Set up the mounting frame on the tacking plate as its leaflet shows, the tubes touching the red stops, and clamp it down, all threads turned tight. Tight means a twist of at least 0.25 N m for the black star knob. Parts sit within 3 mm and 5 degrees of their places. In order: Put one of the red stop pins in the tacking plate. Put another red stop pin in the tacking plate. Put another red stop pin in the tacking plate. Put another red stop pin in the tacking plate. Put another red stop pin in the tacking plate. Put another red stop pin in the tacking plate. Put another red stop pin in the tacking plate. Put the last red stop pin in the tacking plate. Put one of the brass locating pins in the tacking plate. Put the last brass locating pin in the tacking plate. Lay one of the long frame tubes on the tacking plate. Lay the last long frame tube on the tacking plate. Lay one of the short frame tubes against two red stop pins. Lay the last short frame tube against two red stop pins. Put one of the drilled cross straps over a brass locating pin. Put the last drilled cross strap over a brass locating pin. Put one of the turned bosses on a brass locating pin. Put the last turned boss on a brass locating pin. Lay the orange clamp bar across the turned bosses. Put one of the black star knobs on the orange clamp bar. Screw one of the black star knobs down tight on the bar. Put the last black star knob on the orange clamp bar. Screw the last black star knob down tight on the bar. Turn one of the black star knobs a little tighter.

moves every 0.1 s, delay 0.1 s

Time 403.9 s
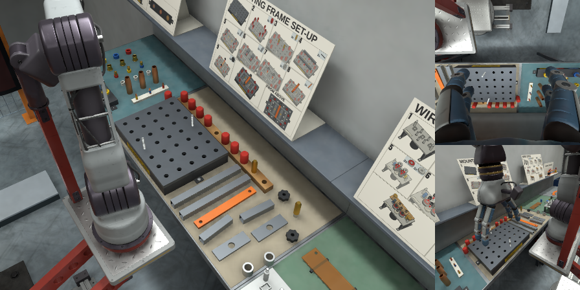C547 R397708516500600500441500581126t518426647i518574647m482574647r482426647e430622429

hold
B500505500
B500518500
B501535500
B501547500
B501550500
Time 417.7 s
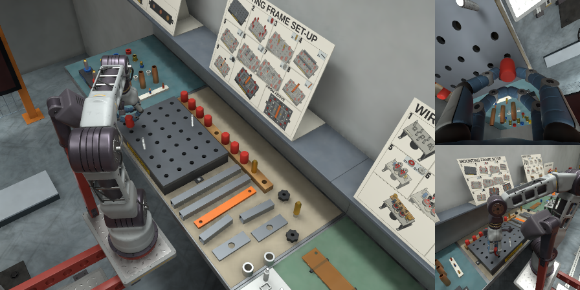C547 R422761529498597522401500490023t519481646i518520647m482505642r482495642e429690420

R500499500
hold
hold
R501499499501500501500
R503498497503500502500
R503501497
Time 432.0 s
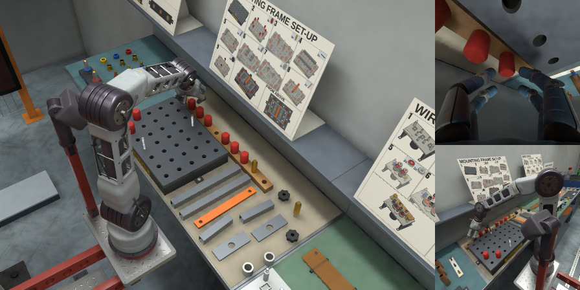C547 R477772567508584553401500516038t519473646i518527647m482527646r482473646e430686455

R500503500
R500500500500500500500
Rt500501500i500497499m500499500r500501500
Rt500504500i500494499m500495500r500504500
Rt500508501i500491500m500492501r500508501
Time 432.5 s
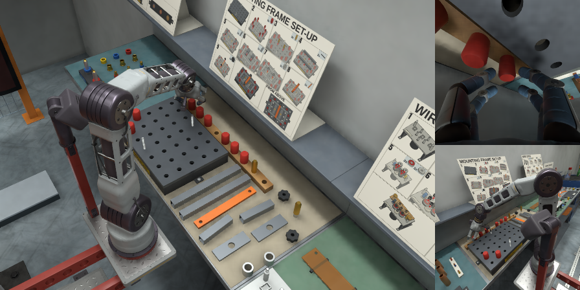C547 R477774567509584553401500516036t519473646i518526647m482527646r482473646e430686456

Rt500510500i500489500m500490500r500510500
Rt500502499i500496499m500496499r500504499
Rt500511495i500482492m500484493r500516493
Rt500522490i500468484m500472486r500527486
Rt500527487i500463479m500468482r500531482
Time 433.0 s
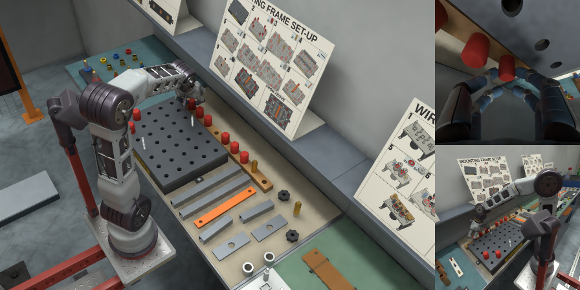C547 R477774567509584553401500516025t519479646i518519646m482511643r482488643e430686456

Ri500464480m500480488r500520488
Rt500529487i500461479m500479488r500522489
hold
Rr500521488
hold
R500497500
R500487500
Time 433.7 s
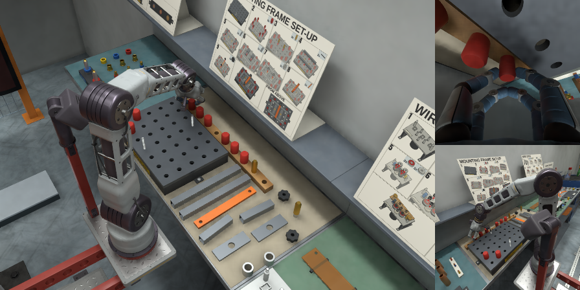C547 R477774567509584553401500516023t519481646i518520646m482505641r482495641e430686456

R498475500
R491465498
R481461495
R466471490
R454487487
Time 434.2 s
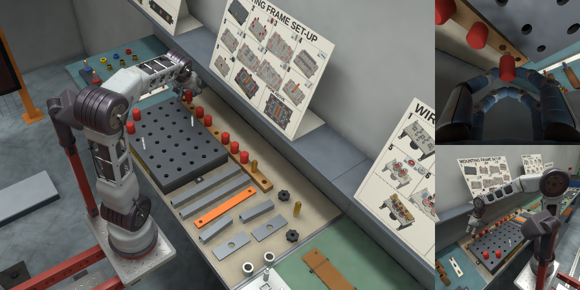C547 R473761566509584553401500516023t519481646i518520646m482505641r482495641e427686450

R449499486
R452503487
R465505491t499527487i500460477m500478487r500521487
R478505494
R489503497
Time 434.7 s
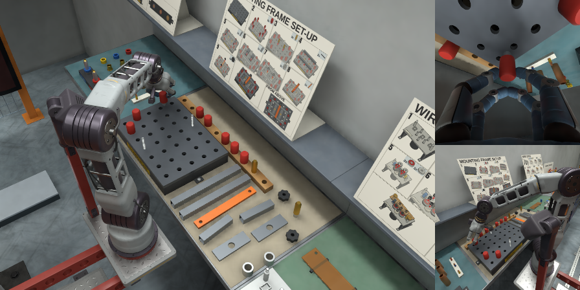C547 R449759560509584553401501516023t519481646i518520646m482505641r482495641e424687435

hold
R500500500500499501500
hold
hold
R500503500499500501500
